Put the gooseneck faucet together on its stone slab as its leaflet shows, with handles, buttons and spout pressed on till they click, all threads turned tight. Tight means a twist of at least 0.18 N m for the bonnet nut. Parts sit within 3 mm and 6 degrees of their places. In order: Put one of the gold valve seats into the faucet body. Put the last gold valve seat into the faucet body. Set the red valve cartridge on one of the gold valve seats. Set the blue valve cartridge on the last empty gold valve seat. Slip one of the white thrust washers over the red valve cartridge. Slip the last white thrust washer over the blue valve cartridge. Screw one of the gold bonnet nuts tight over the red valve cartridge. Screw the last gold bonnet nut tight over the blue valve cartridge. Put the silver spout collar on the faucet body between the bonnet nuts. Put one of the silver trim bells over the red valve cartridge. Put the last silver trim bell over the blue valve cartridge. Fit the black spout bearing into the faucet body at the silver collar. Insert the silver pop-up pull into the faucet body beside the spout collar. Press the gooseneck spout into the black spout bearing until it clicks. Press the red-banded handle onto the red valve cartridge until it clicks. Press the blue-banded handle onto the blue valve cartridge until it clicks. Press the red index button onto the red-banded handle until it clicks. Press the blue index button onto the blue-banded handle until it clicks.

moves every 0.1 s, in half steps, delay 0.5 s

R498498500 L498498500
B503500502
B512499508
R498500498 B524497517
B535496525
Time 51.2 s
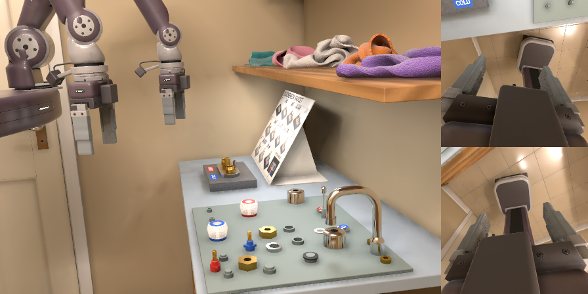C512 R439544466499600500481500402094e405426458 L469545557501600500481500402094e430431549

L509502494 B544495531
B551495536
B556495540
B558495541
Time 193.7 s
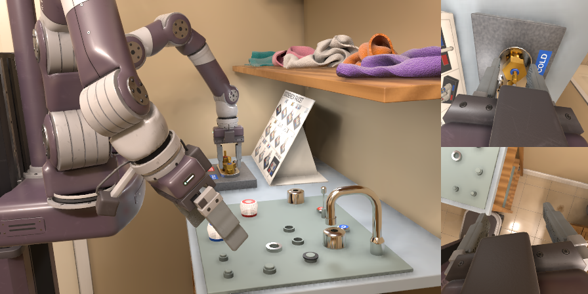C512 R498562398547583529552500415094e449460418 L506591597501600500401501483048e469482569

L498500499500390500500
L498498499500390500500
L498498499500392500500
L500498500500390500500
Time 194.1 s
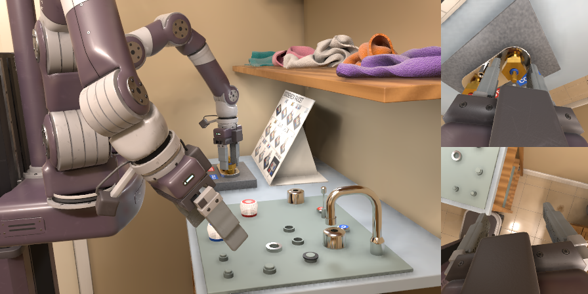C512 R498562398547583529552500415094e449460419 L506591597500600500446500416048e469482569

L500498500499390502500
L498498499499390502500
L497500501500390500500
L497500501500390500500
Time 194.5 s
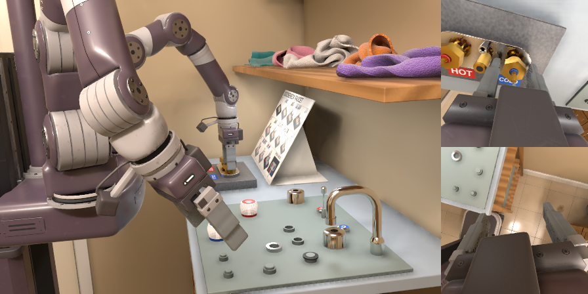C512 R498562398547583529552500415094e449460419 L506591597501600500527500404048e469482569

L498498499500390500500
L498498499502392501500
L498498499502390501500
L500498500500390500500
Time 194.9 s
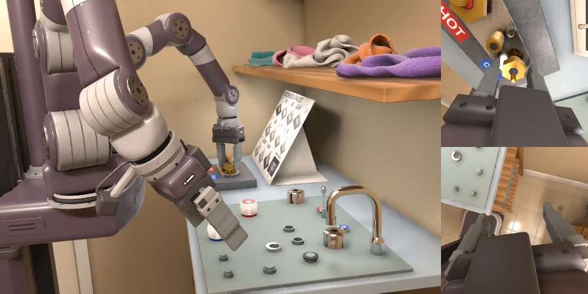C512 R498562398547583529552500415094e449460419 L506591597500600500594500465048e469482569

L500498500500390500500
L498500499500394500500
L498500499500414500500
L497498501500438500500
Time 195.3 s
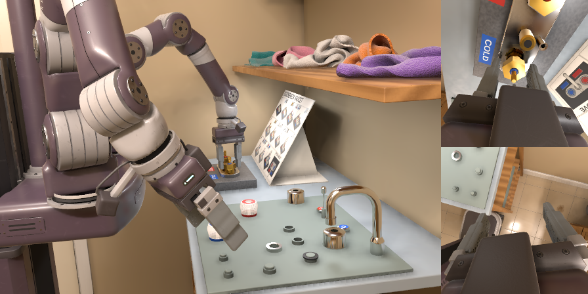C512 R498562398547583529552500415094e449460419 L506591597500600500589500546048e469482569

L497498501500466500500
hold
hold
L500498500500502500475
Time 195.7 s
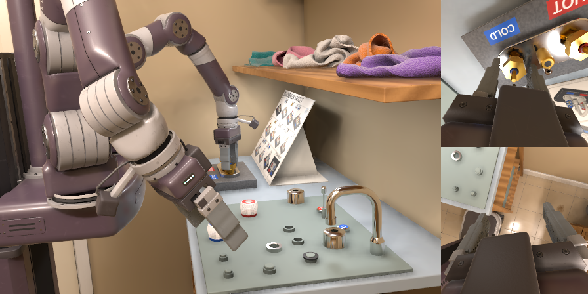C512 R498562398547583529552500415094e449460419 L506591597500600500536500593048e469482569

hold
L498498499500500500500
hold
hold
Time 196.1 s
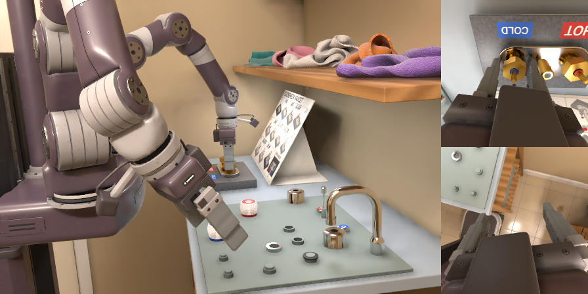C512 R498562398547583529552500415094e449460419 L506591597500600500507500600048e469482569

hold
hold
hold
L496498498
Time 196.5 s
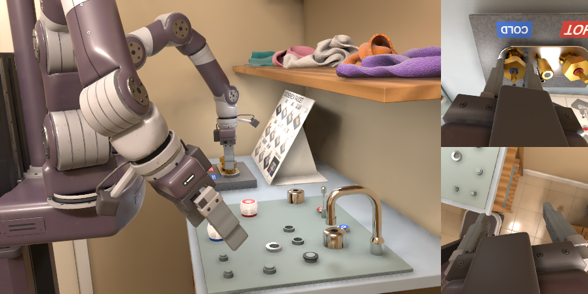C512 R498562398547583529552500415094e449460419 L506591597500600500507500600035e469482569

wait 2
L496498498500544500500
L496498498500588500500
L496498498500602500500
L496498498500604500500
L496498498498604499500
L498498499498604499500
L498498499498604499500
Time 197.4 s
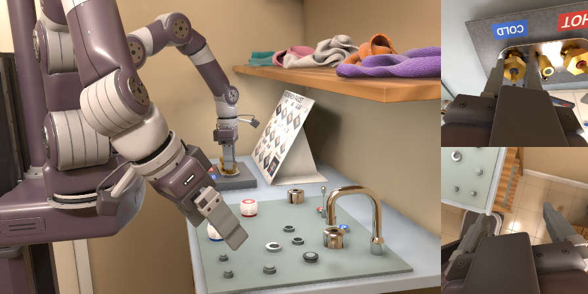C512 R498562398547583529552500415094e449460419 L506591597500600500529500596035e469482569

L498498499498604499500
L498498499498604499500
L498498499498604499500
L498498499498604499500
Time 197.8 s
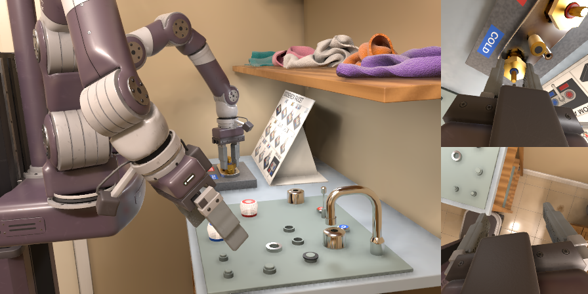C512 R498562398547583529552500415094e449460419 L506591597500600500593500538035e469482569

L498498499498602499500
L498498499498602499500
L498498499499604497500
L498498499499604497500
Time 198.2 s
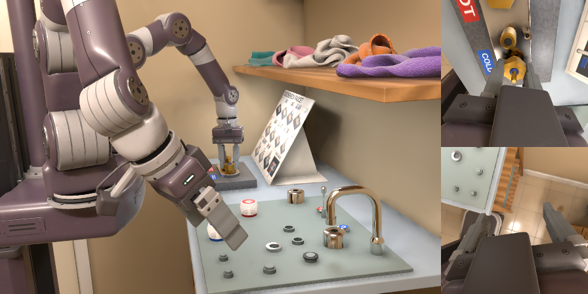C512 R498562398547583529552500415094e449460419 L506591597500600500595500469035e469482569

L498498499498604499500
Re500498500 L499498497498604499500e495506497
L499498497498604499500
L499498497498604499500
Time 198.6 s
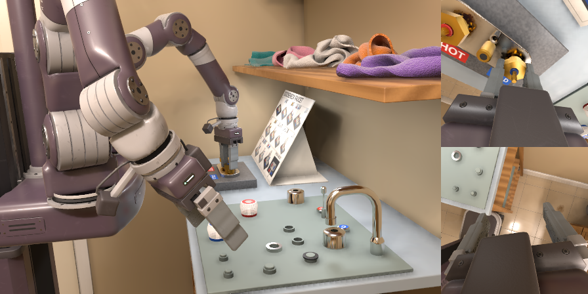C512 R498562398547583529552500415094e449460419 L506591597500600500537500407035e469482569

L499498497496604498500
L499498497496604498500
L499498497498600499500
L499498497498582499500
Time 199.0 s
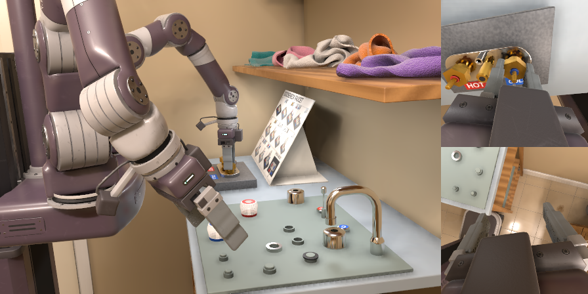C512 R498562398547583529552500415094e450460418 L506591598500600501460501408035e469483568

L499498497498560499500
L499498497498534499500
hold
hold
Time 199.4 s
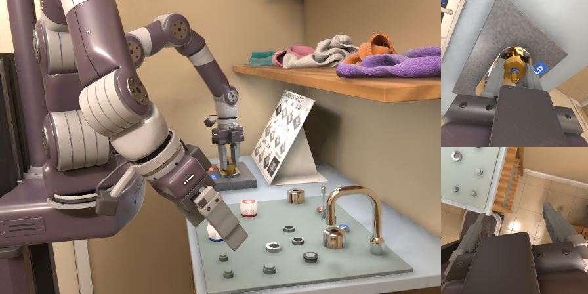C512 R498562398547583529552500415094e450460418 L506591598501600501411501455035e469483568

L497498496497514501500
L497498496497528501500
L497498496497520501500
hold
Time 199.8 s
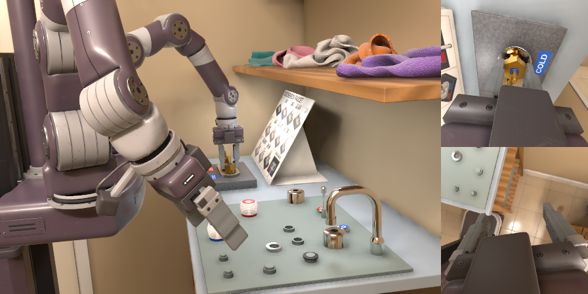C512 R498562398547583529552500415094e450460418 L506591598501600501400501491035e469483568

hold
L497498496497516501500
L497498496497528501500
L497498496497520501500
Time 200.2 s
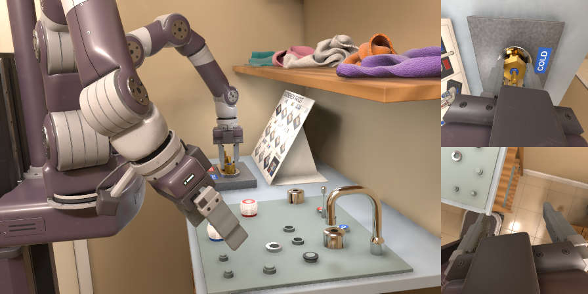C512 R498562398547583529552500415094e450460418 L506591598501600501400501505035e469483568

hold
hold
L497498496497516501500
L497498496497528501500
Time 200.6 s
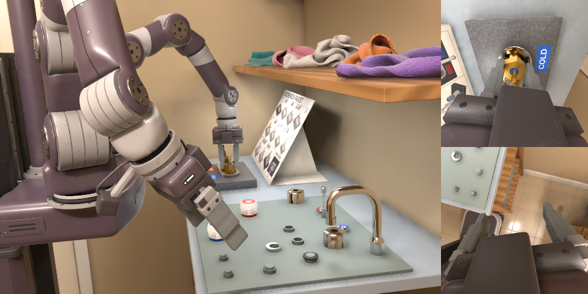C512 R498562398547583529552500415094e450460418 L506591598501600501401501516035e469483568

L497498496499520502500
hold
hold
L497498496499500502513
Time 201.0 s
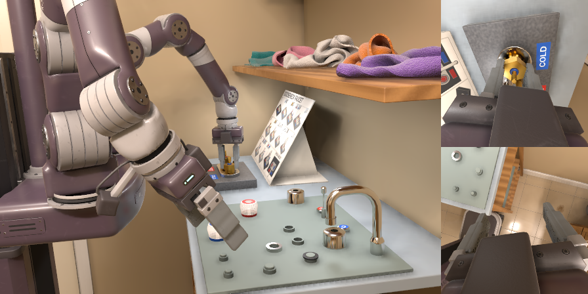C512 R498562398547583529552500415094e450460418 L506591598501600501402501521035e469483568

hold
hold
hold
L499498502500492500500
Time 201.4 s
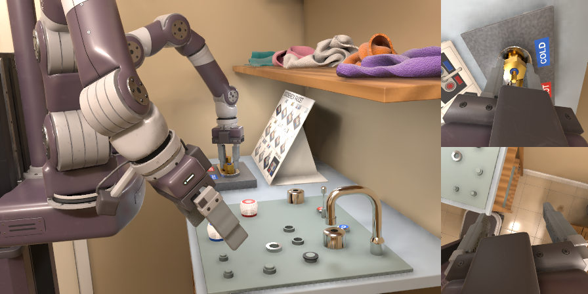C512 R498562398547583529552500415094e450460418 L506591598501600501405501532035e469483568

L499498502500454500500
L498498499500412500500
L498498499500392500500
L498498499500390500500
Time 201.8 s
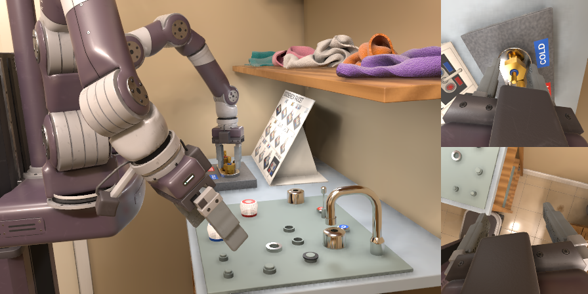C512 R498562398547583529552500415094e450460418 L506591597500600500405500533048e469483568

L498500499500390500500
L497500501500390500500
L497498501499390502500
L500498500499392502500
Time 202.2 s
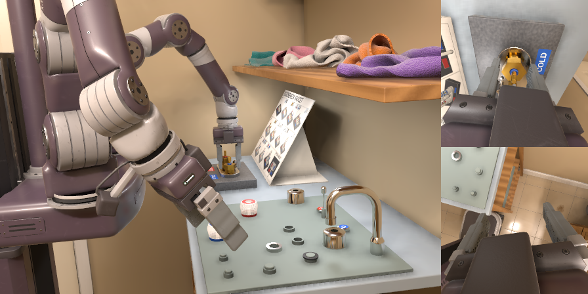C512 R498562398547583529552500415094e450460418 L506591597500600500401500488048e469483568

L500498500500390500500
L498498499502390501500
L498498499499390502500
L498500499500390500500
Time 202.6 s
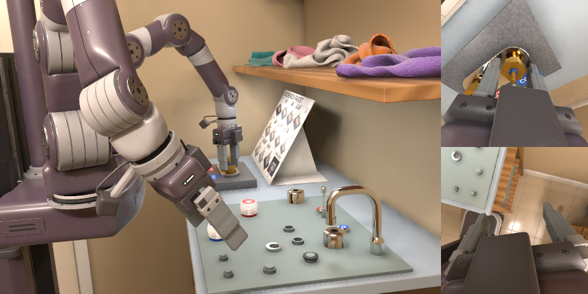C512 R498562398547583529552500415094e450460418 L505591597500600500451500413048e469483568

L497500501500390500500
L498498499500396500500
L498498499500414500500
L498498499500438500500
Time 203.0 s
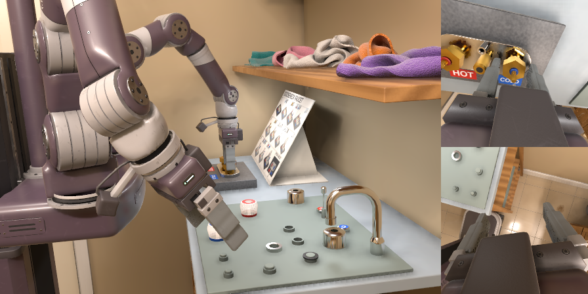C512 R498562398547583529552500415094e450460418 L506591597500600500522500403048e469483568

L500498500500466500500
hold
hold
L497500501500502500475
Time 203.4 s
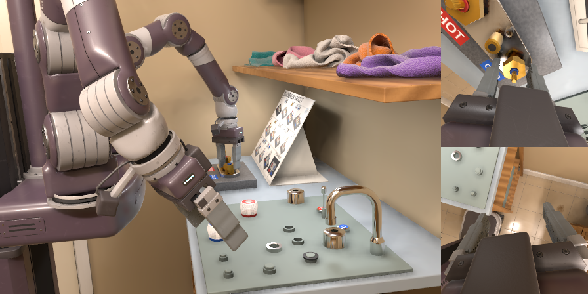C512 R498562398547583529552500415094e450460418 L506591597501600500585500448048e469483568

hold
L498498499500500500500
L498498499
L498498499500508500500
